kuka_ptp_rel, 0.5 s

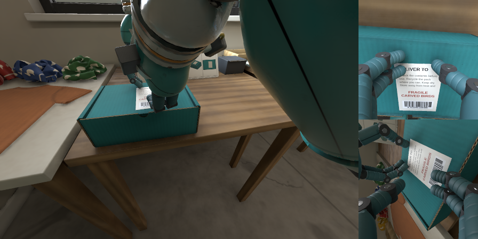R joints 46 20 -50 135 -10 -104 -135, 434 -14 139, 79 15 -59, -55 -24 -80, 35, tips 0 -27 146, 12 25 147, -12 25 147. L joints 102 26 -78 66 -92 84 -29, 555 -4 103, 0 1 -100, 1 -100 -1, 35, tips 0 27 146, 12 -25 146, -12 -25 146. Torso joints 444. Base. Head -12 38. Camera 189 -18 236, 77 -16 -61, -21 -98 0

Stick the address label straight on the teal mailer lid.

R: PTP_REL {A1 -7.54, A2 10.32, A3 3.27, A4 5.79, A5 -3.64, A6 11.94, A7 3.18}
R: GRIP(109.2)
R: SET_thumb({thumb_x 0.0, thumb_y -26.2, thumb_z 0.0})
R: SET_index({index_x 0.0, index_y 26.5, index_z 0.5})
R: SET_middle({middle_x 0.0, middle_y 27.0, middle_z 0.5})
L: PTP_REL {A1 0.85, A2 2.17, A3 -1.42, A4 6.24, A5 1.33, A6 -0.59, A7 5.56}
L: GRIP(34.4)
L: SET_thumb({thumb_x 0.0, thumb_y -1.7, thumb_z -0.1})
L: SET_index({index_x 0.0, index_y 1.2, index_z -0.9})
